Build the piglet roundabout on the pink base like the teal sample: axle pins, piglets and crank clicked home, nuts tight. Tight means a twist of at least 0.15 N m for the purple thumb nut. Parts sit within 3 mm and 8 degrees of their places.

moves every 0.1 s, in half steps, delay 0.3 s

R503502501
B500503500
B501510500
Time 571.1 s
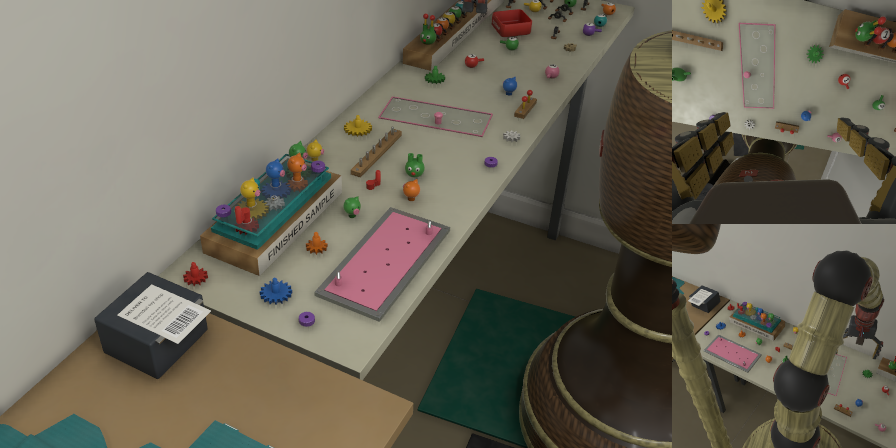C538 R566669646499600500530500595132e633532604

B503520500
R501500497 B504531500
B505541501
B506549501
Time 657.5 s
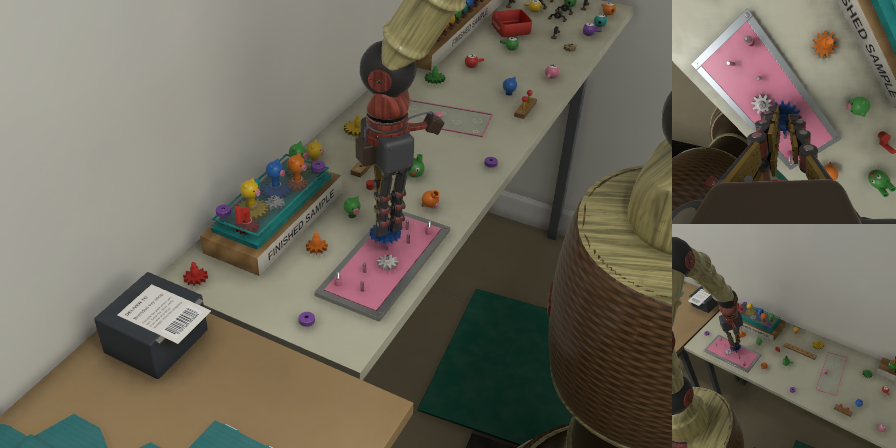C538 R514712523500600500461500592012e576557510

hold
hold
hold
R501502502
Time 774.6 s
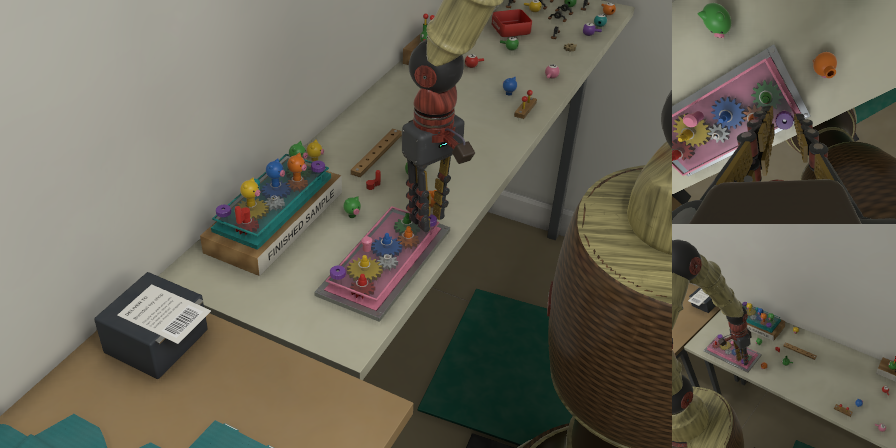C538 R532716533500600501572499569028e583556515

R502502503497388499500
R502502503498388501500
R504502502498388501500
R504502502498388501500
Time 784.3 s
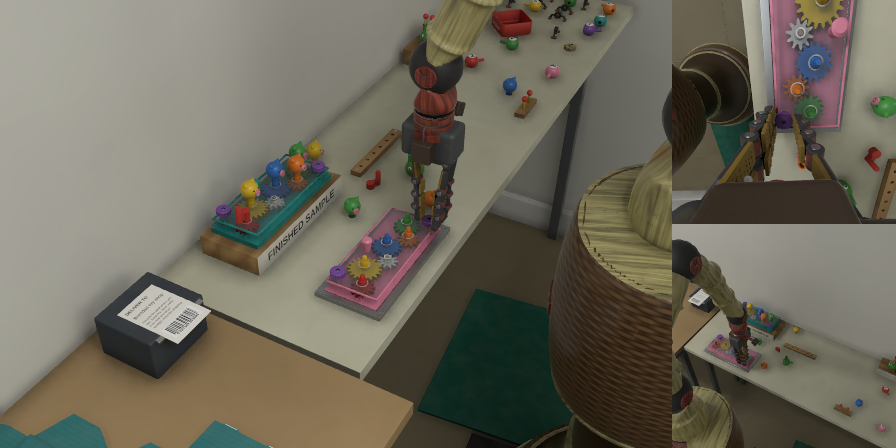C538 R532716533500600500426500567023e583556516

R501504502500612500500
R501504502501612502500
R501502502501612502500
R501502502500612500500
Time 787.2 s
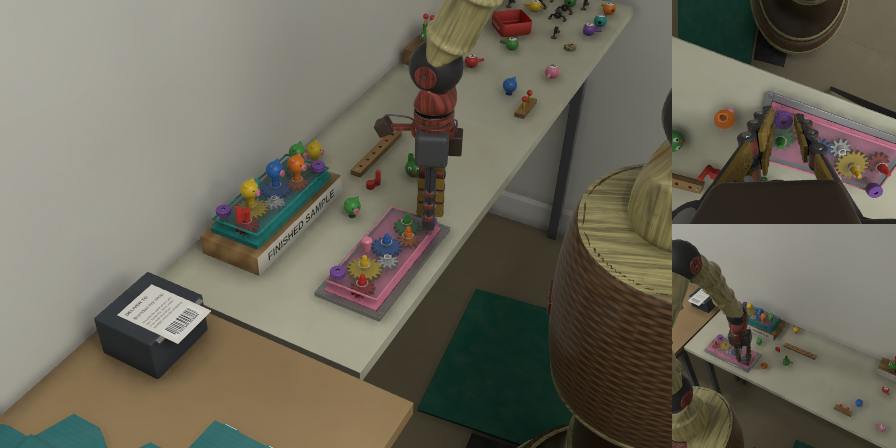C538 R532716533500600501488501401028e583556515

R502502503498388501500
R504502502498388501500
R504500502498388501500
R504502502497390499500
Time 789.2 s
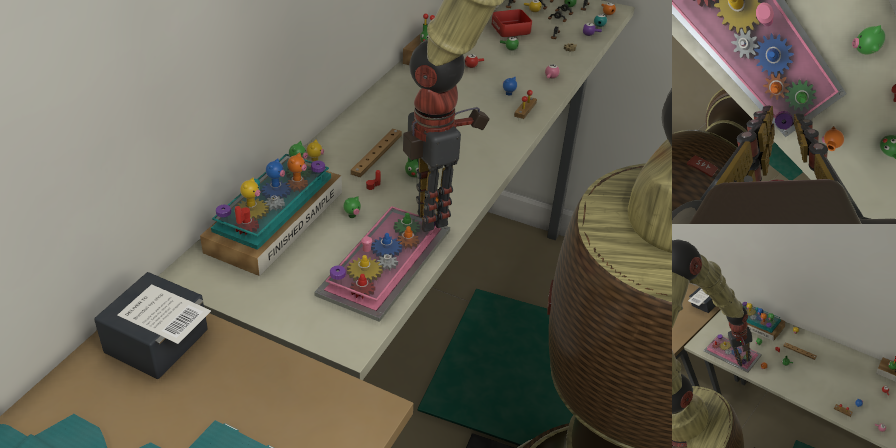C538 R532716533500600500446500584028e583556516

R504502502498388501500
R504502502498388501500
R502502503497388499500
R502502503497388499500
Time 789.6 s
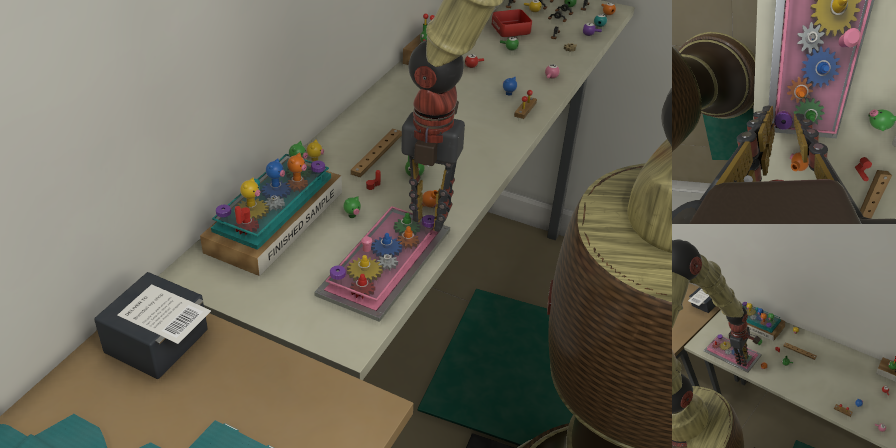C538 R532716533500600500401500510028e583556515

R502502503498396501488
R505502504498434501500
hold
R502502503500502500500
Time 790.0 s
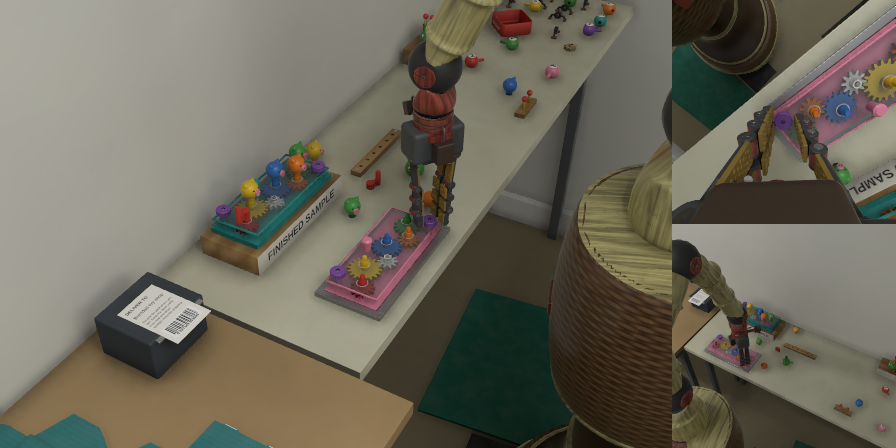C538 R532716533500600500416500446028e583556515

R502504503500520500500
R502504503500554500500
R502504503500588500500
R502504503500608500490
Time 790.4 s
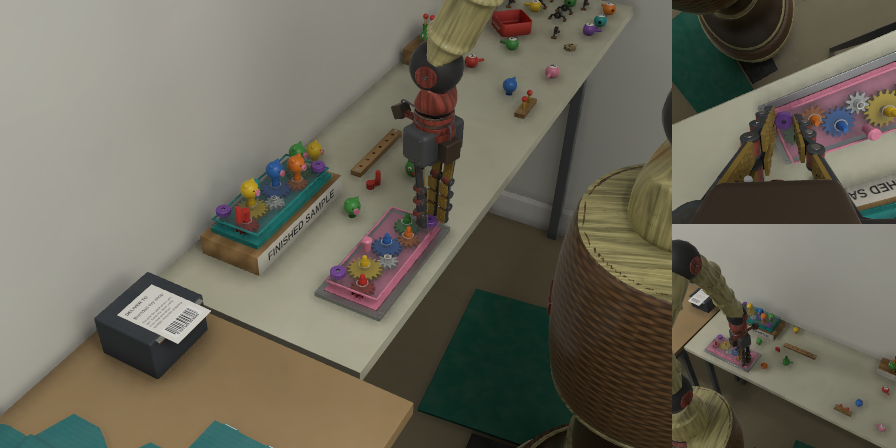C538 R532716533500600501419500441023e583556515

R502504503500612500500
R502504503500612500500
R502504503500612500500
R502504503500614500500
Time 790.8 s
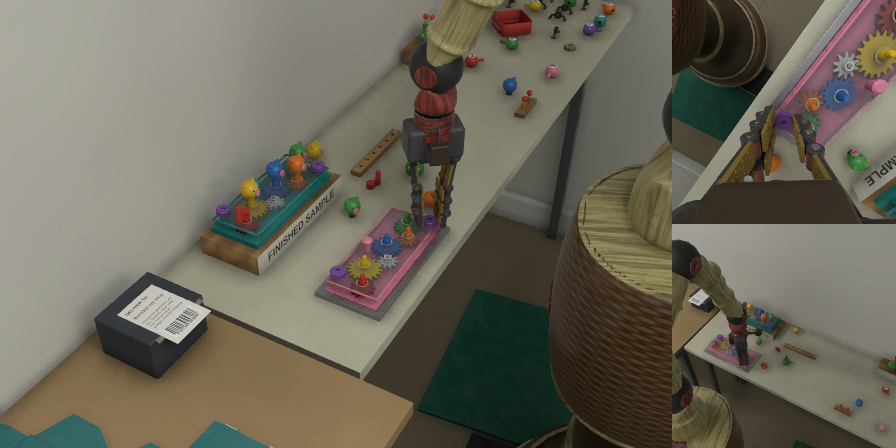C538 R532716533500600500400500505023e583556516

R504504502500614500500
R504504502500612500500
R504504502500612500500
R504504502500612500500
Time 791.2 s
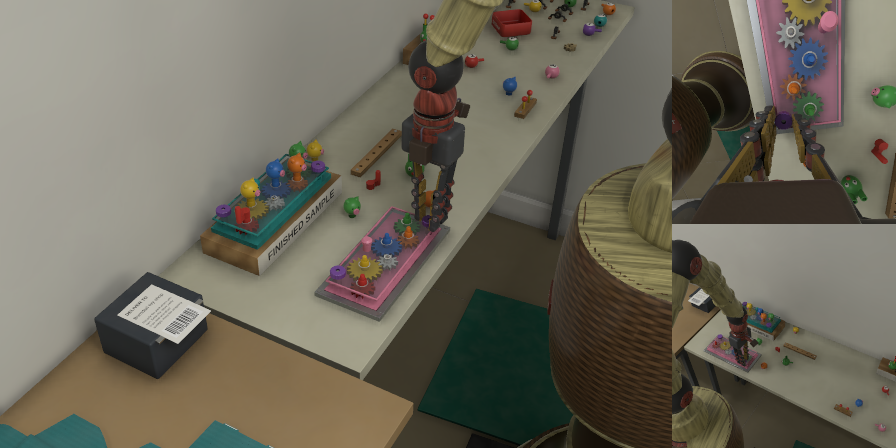C538 R532716533500600500434500575023e583556516

R504504502500614500500
R504502502500614500500
R503502501500612500500
R501502502502612499500
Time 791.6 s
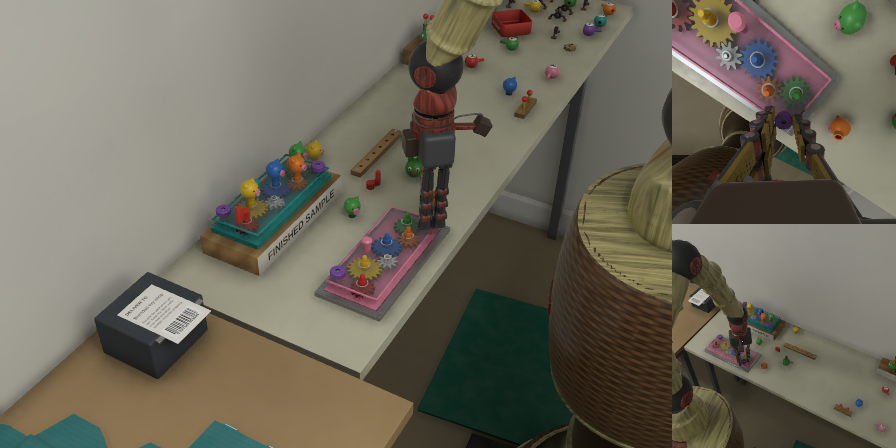C538 R532716533500600500506500600023e583556516

R501502502502612499500
R501502502500612500500
R501502502500610500500
R501502502500610500500
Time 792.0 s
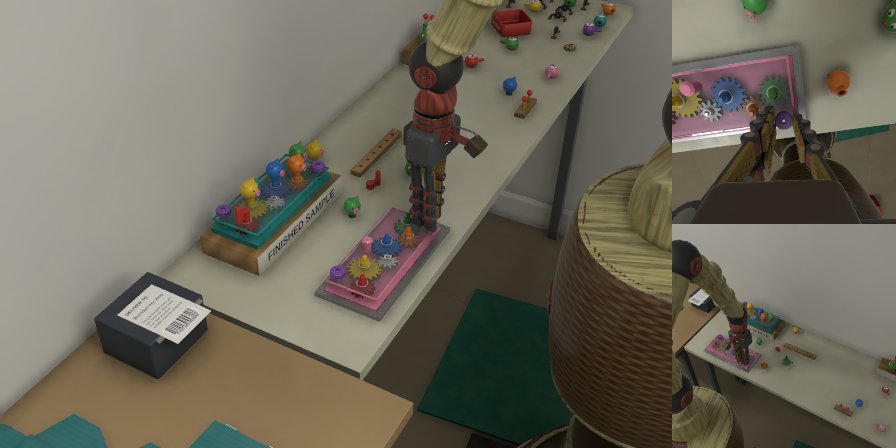C538 R532716533501600500576499565023e582556516

R501502502501612502500
R501502502501612502500
R501502502500612500500
R501502502500612500500
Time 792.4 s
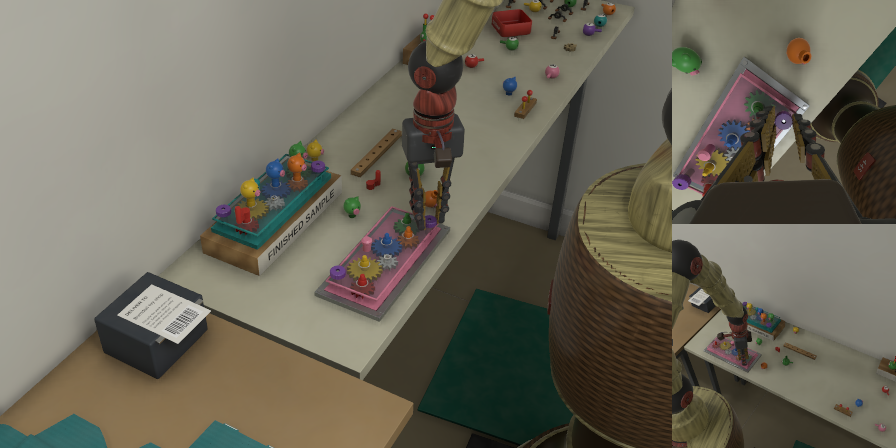C538 R532716533500600500600500493023e582556516

R501502502500612500500
R501502502501610502500
R502502503501610502500
R502502503501612502500
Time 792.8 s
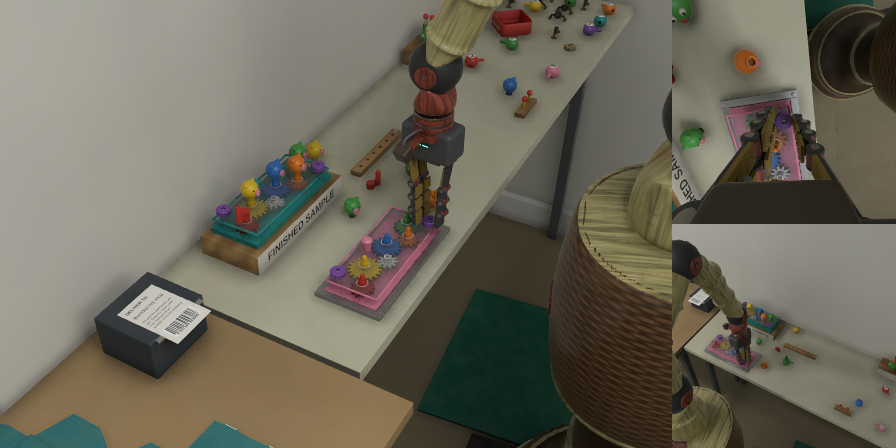C538 R532716533501600500565500424023e582556516

R502502503500604500510
R502502503500568500505
R502502503500528500500
hold
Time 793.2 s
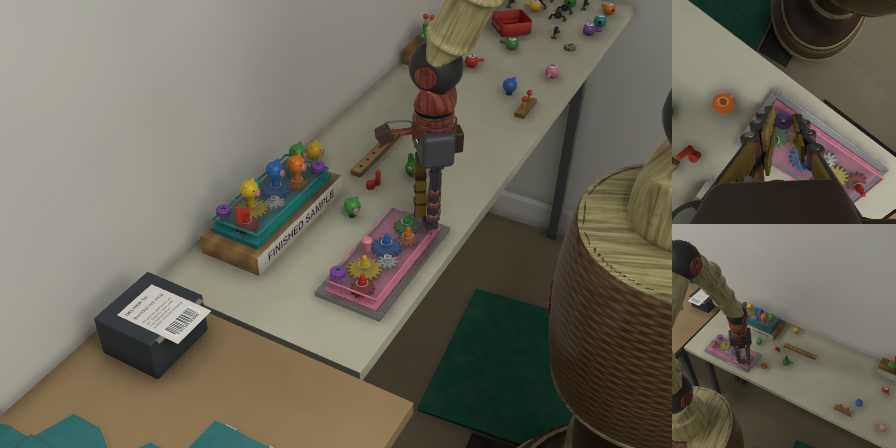C538 R532716533500600500494500400023e582556516

hold
hold
hold
hold
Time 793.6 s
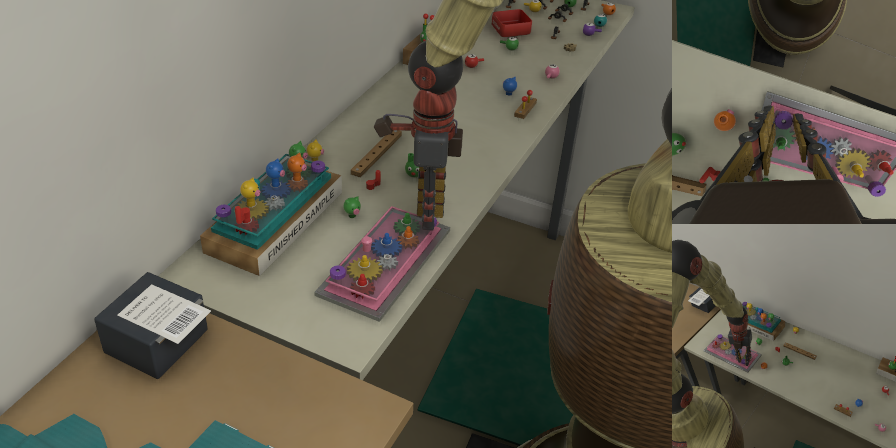C538 R532716533500600500481500402028e582556516

hold
R502500503498494501500
R502500503498482501500
R502500503498448501500
R504502502498412501500
R504502502498392501500
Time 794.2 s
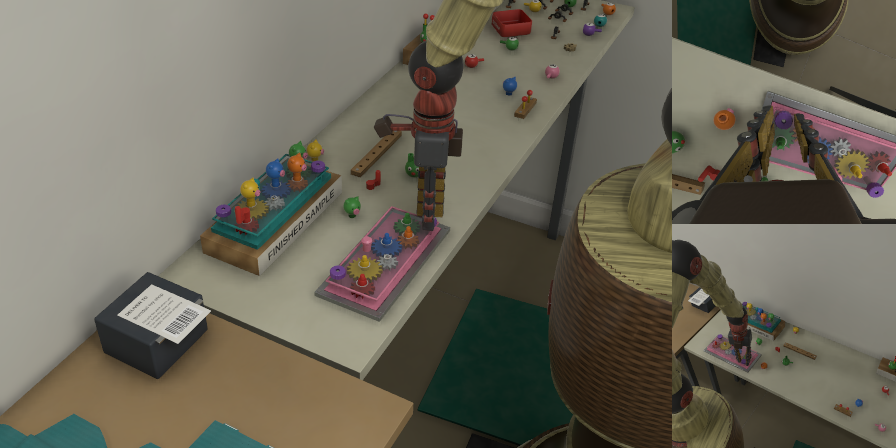C538 R532716533500600500487500401028e583556516

R504502502498390501500
R502502503498390501500
R502502503497388499500
R502502503499388498500
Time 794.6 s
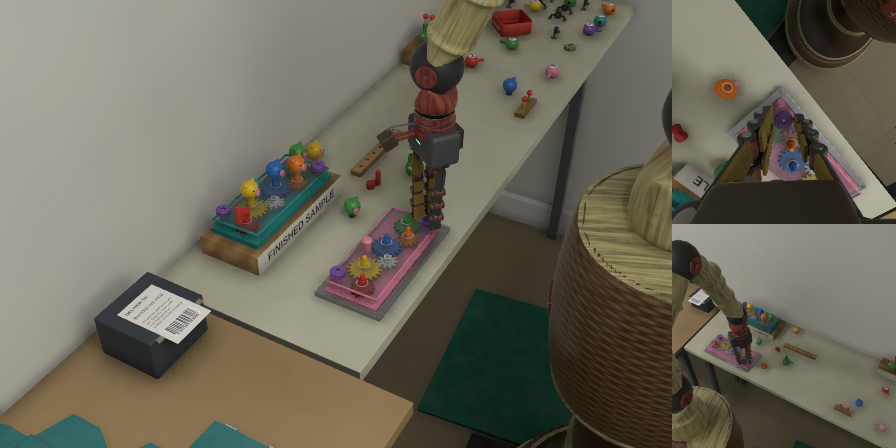C538 R532716533500600500552500415028e583556515

R502500503498388501500
R502500503498388501500
R503502505498388501500
R505502504497388499500
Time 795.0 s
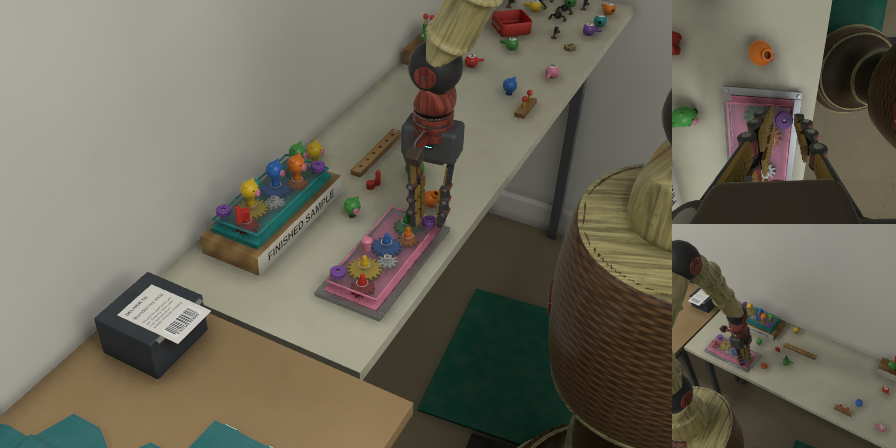C538 R532716533500600500597500477028e583556515

R504502502497390499500
R502502503498390501500
R502502503498388501500
R502502503498388501500
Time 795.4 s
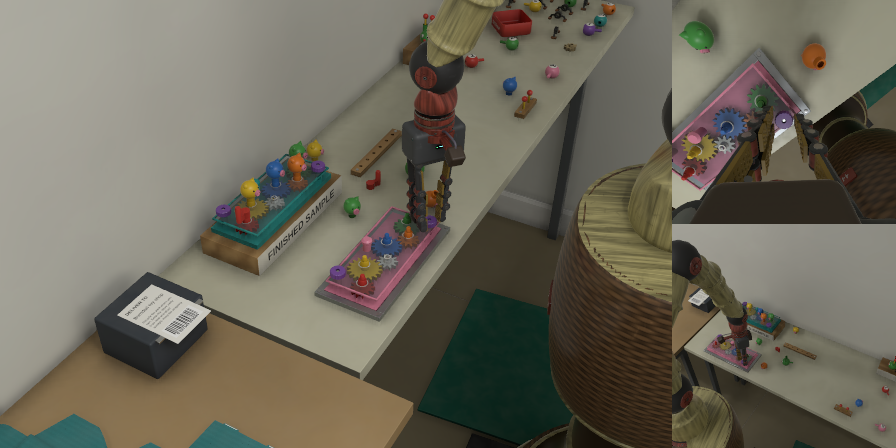C538 R532716533500600500585500553028e583556515

R502500503498388501500
R502502503497388499500
R502502503499388498500
R502502503498388501500
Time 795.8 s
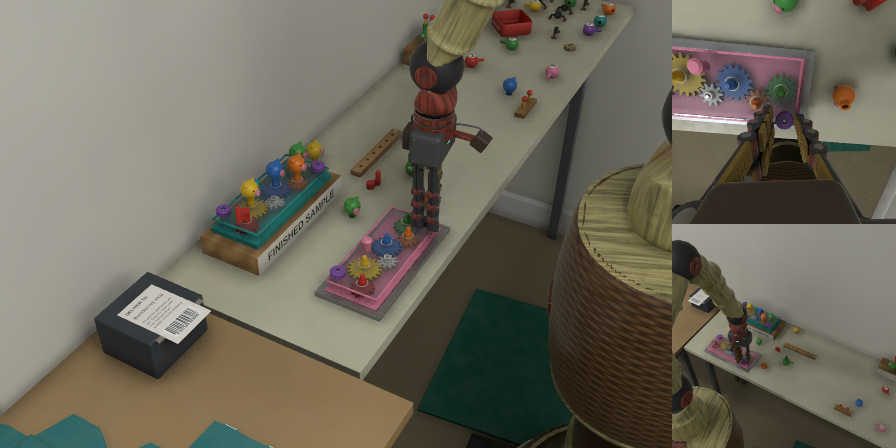C538 R532716533500600500522500597028e583556515

R504502502498388501500
R505502504498390501500
R504502502498390501500
R502500503498388501500
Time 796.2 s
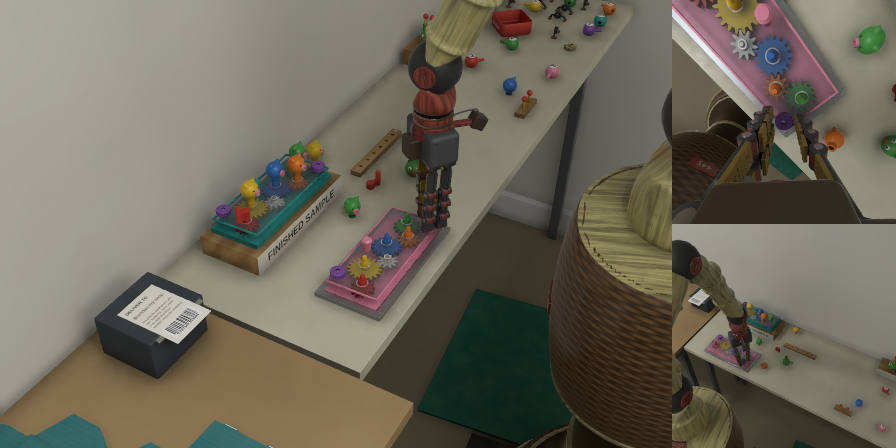C538 R532716533500600500446500584028e583556515

R502500503498388501500
R502502503498388501500
R502502503497396499488
R502502503499432498500
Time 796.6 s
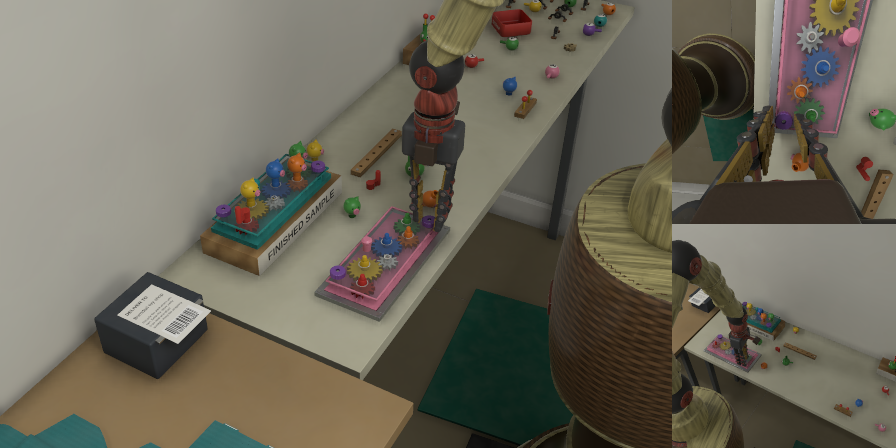C538 R532716533500600500401500512028e583556515

R502502503500474500500
R504504502500504500500
R505504504498520501500
R505502504500554500500
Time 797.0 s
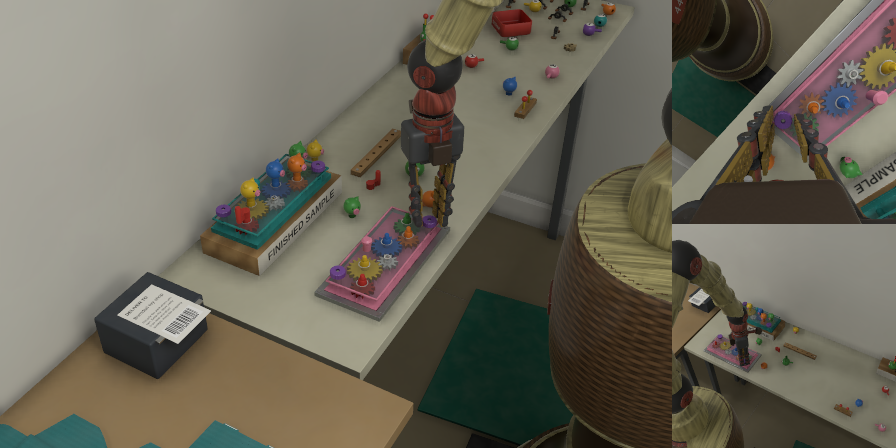C538 R532716533500600500404501472028e583556515

R502502503500586500500
R502502503500604500500
R502502503500608500500
R502502503500608500490
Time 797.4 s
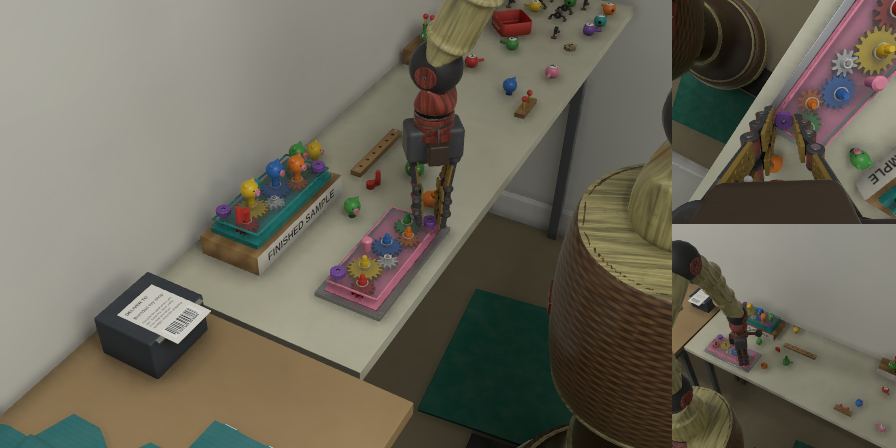C538 R532716533500600500400500507023e583556515

R502502503500608500500
R502502503500608500500
R502502503500608500500
R502502503500606500500
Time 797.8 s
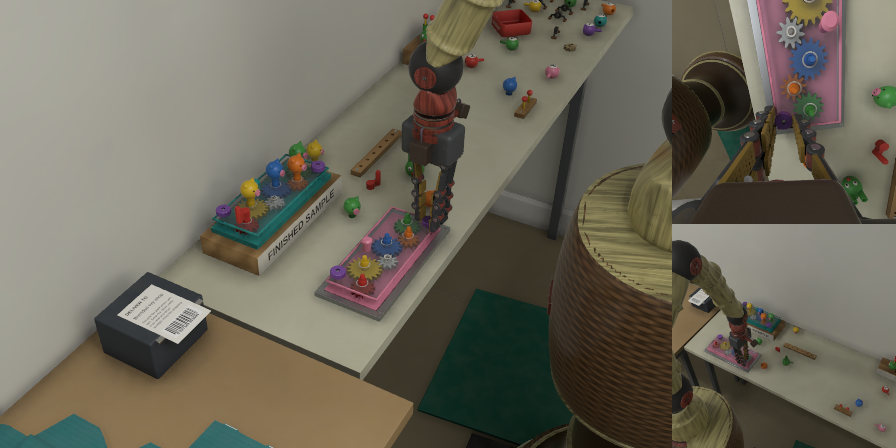C538 R532716533500600500433500574023e583556516

R502502503500608500500
R504502502502608499500
R503502501502608499500
R503502501503608501500
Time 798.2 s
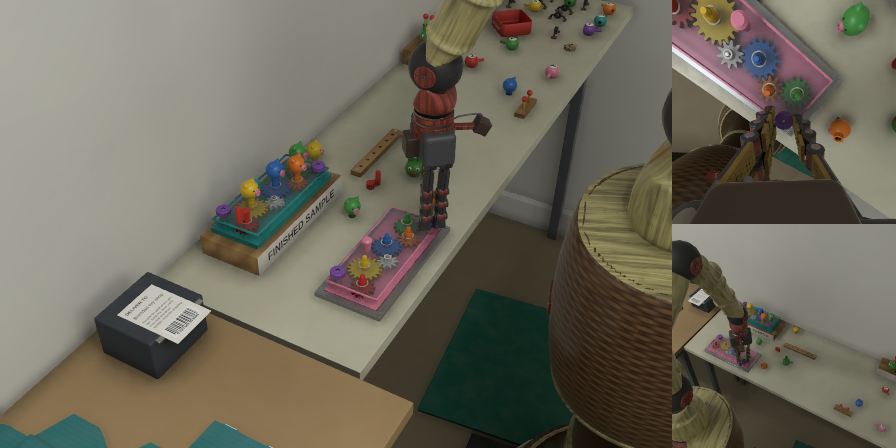C538 R532716533500600500503500600023e583556516

R501502502501608502500
R501502502500606500500
R501502502500606500500
R501502502500600500500
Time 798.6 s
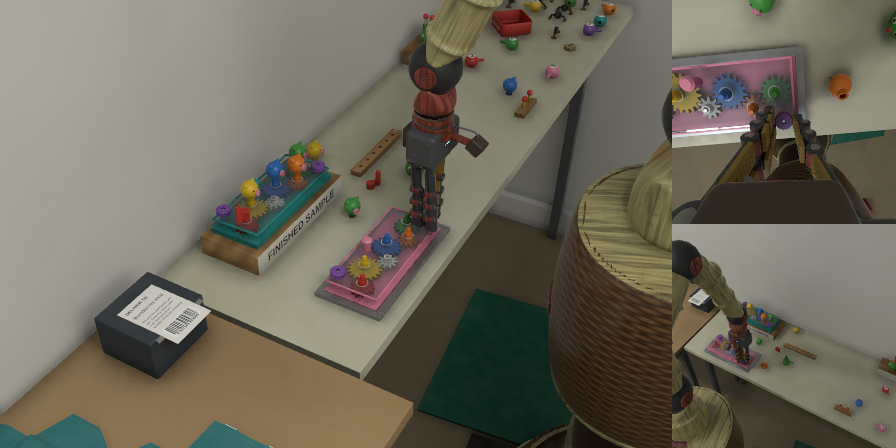C538 R532716533500600501571499570023e583556515

R501502502500594500500
R501502502498590501500
R502502503499590503500
R502502503501590502500
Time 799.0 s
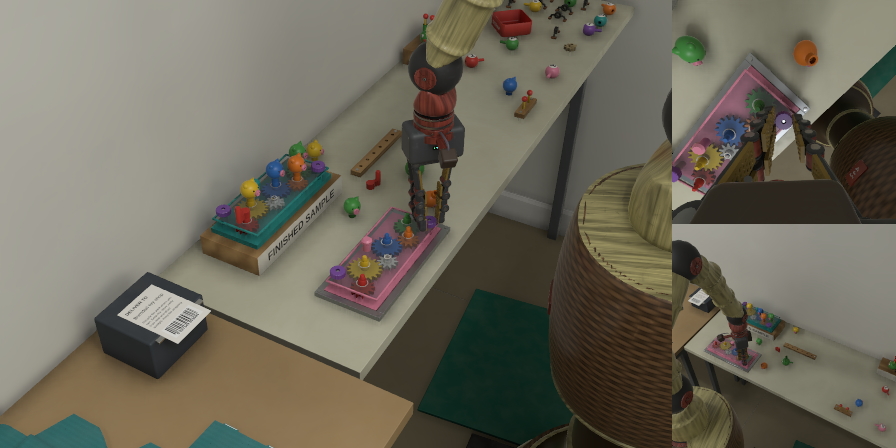C538 R532716533501600500600499507023e582556515

R502502503500590500500
R502502503500590500500
R502502503500584500500
R502502503500554500500
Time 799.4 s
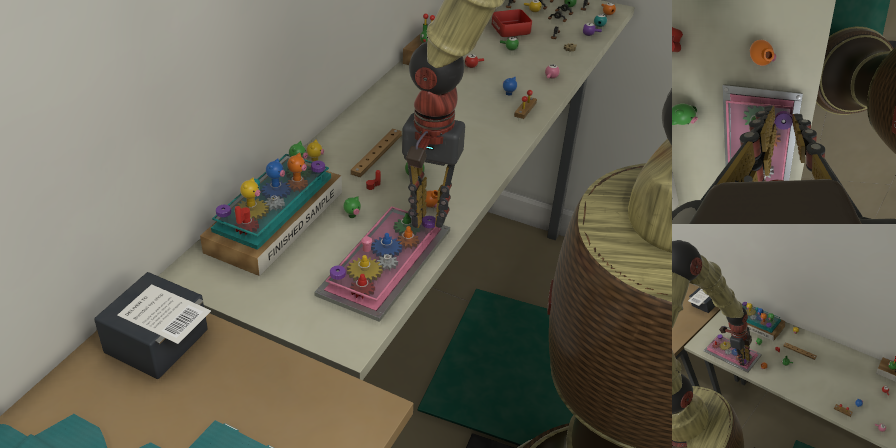C538 R532717533500600500581500441024e582556515

R502500503500522500500
hold
hold
R502502503498514501500
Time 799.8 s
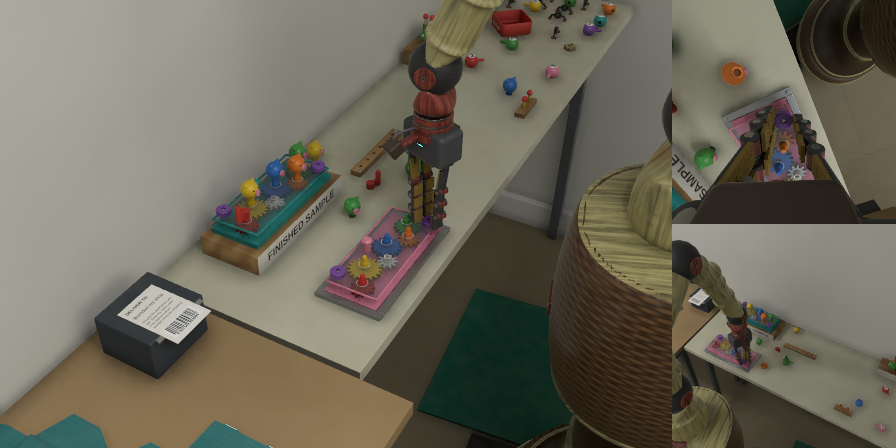C538 R532717533501600500558500419023e582556516

R502502503498526501500
R502500503500522500500
hold
hold
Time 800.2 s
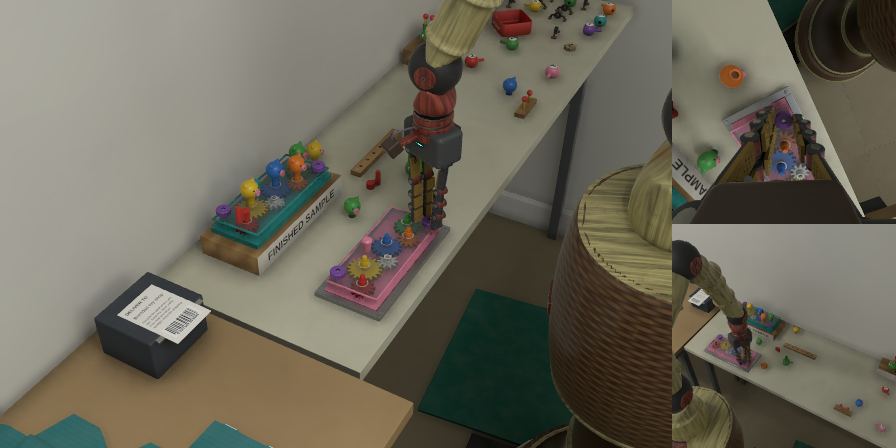C538 R532717533500600500551500414023e582556516

R502502503
R502502503498500501510
R502502503498500501506
hold
hold
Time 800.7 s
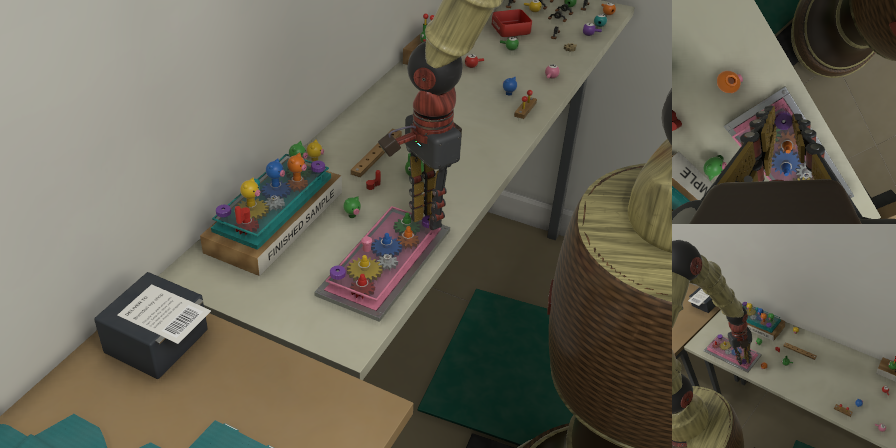C538 R532717533501600500547500412023e582556516

hold
hold
hold
hold
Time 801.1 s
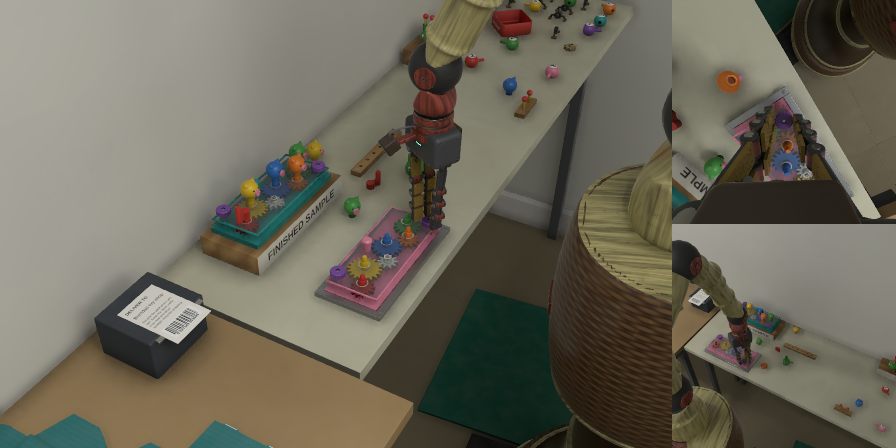C538 R532716533501600500547500412028e582556516

R502482503
R503466505498496501500
R503468512497478507500
R506486520492458510500
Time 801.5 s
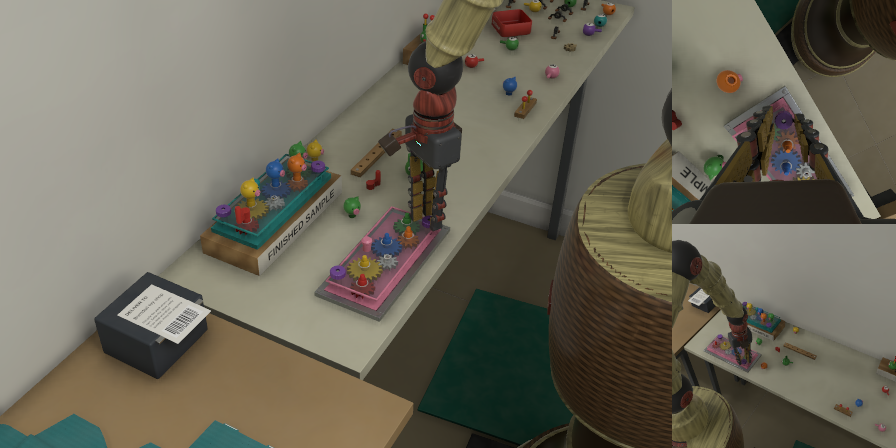C538 R532715533501600500547500412029e583556515

R502496528487442513500
R502500532484434513517
R502502532483430511500
R502500532482426509500
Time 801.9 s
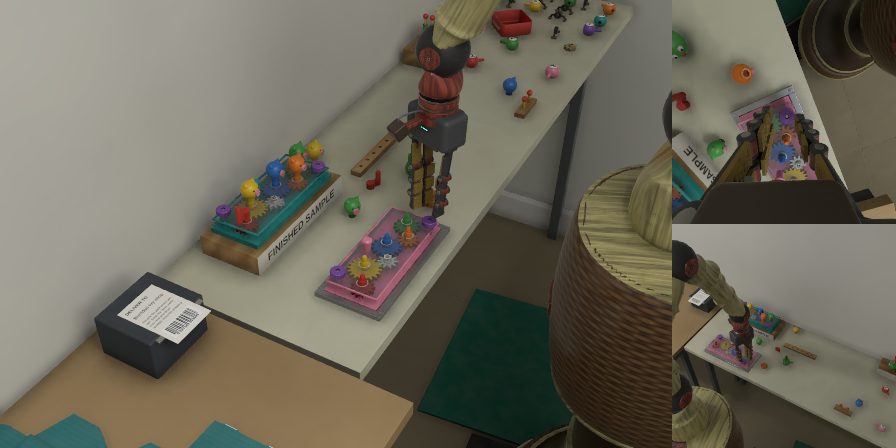C538 R532710537494600494572500430029e589553516

R505500533479424509500
R506502534480424506500
R506504534479426504500
R505502533479426502500
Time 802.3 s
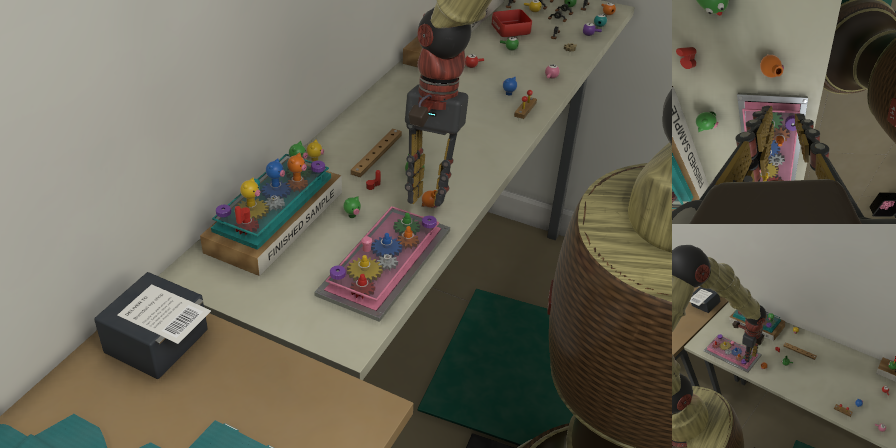C538 R532710542494598480595500469036e588557524

R506502534479426497500
R506502534481426496500
R504504536483426492500
R506504534483426489500
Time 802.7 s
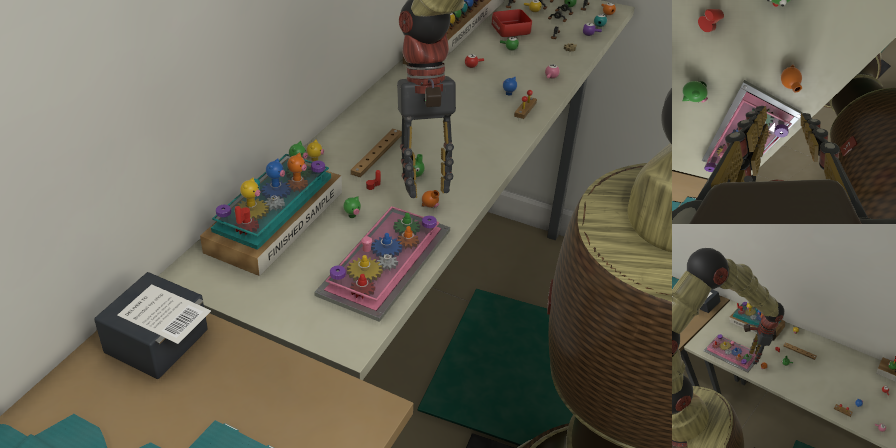C538 R533710550510593465596500528046e581564535

R505506533485432488500
R504508528488442489500
R505508518493462493500
hold
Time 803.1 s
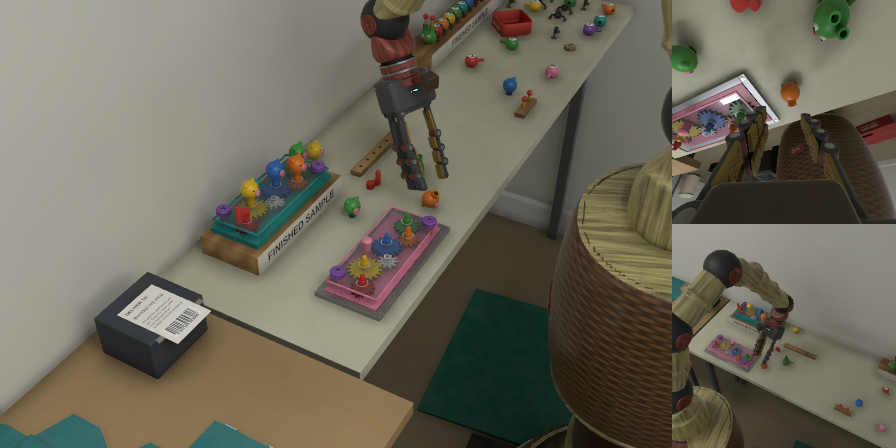C538 R533711555532588464574500567046e570572541

hold
hold
hold
hold
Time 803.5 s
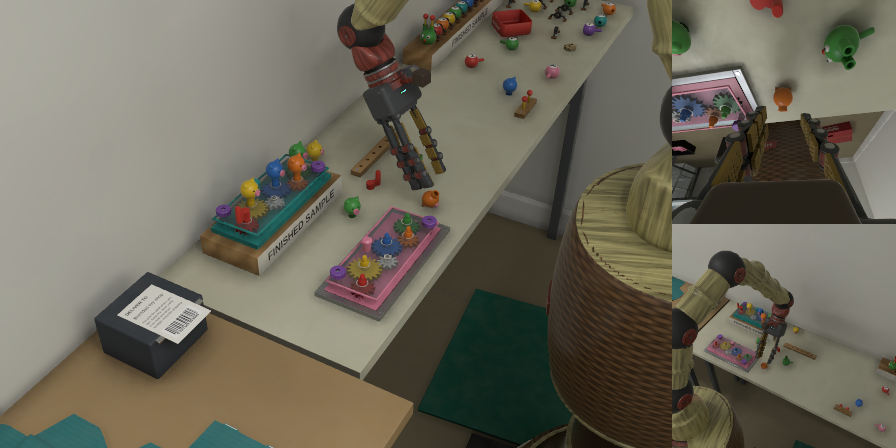C538 R534711557541585468562500579046e566575541

hold
R501504502
hold
R501502502
